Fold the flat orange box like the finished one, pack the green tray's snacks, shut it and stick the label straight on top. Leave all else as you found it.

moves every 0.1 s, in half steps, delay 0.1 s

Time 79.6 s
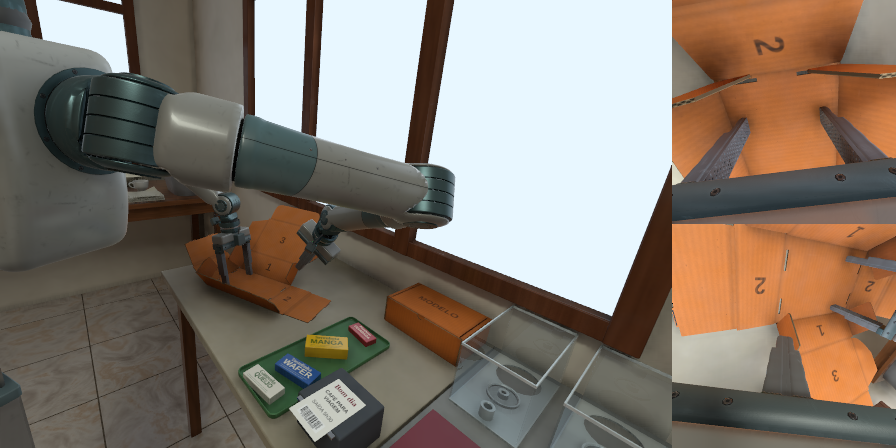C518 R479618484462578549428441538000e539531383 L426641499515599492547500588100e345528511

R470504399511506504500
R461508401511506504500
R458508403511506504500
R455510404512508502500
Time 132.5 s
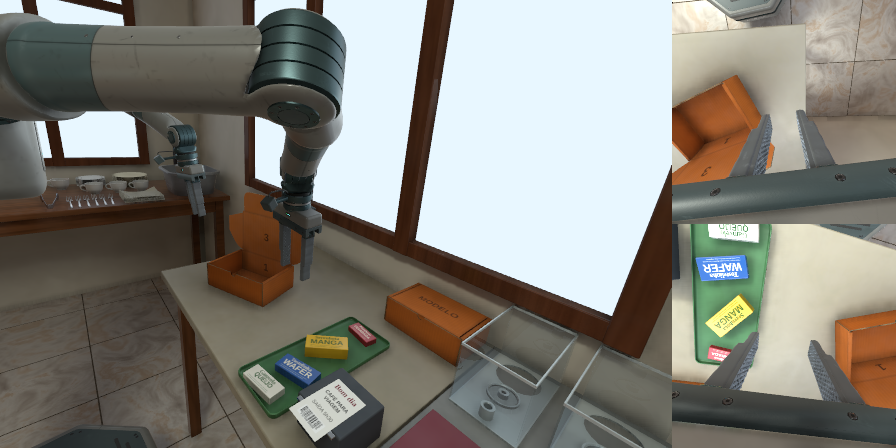C518 R482596431500599512434491574070e487491347 L386590522515599501433509574035e304494555

R542532469493544502500 L500486506503542499500
R542530469493544502500 L502486507503542499500
R542532469493542502500 L500488506504542500500e503486499
R543532467493542502500e500528494 L502488507504542500500e507484498
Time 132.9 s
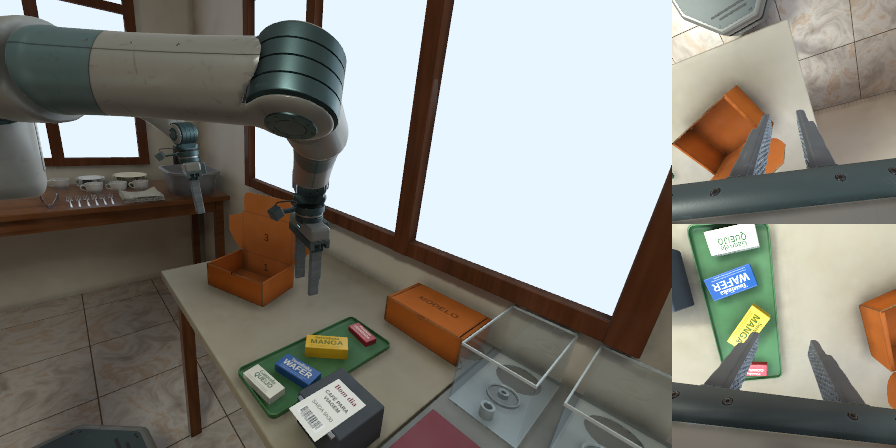C518 R490602426500600508456493589070e487494345 L387588524516599499454508588035e303493556

R543532467493542502500 L500486504504542500500
R541532466493542502500 L500486504504540500500
R543532467494542500500 L500488506503540499500
R542532469494542500500 L500488506502542501500
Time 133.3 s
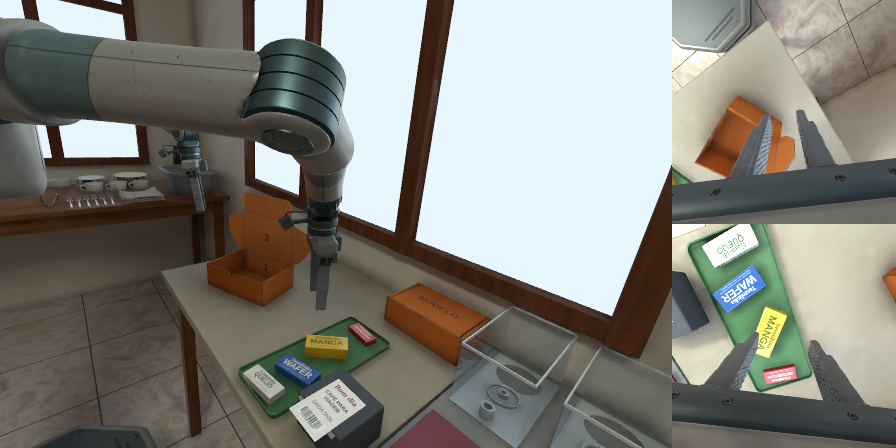C518 R497608420500600503480497598070e486498344 L387586525515599498478506597035e303490555

R539530470494542500500 L499486508502542501500
R525520480496530500500 L500486506504542500500
R511508487 L500488506504542500500
L500488506504542500500
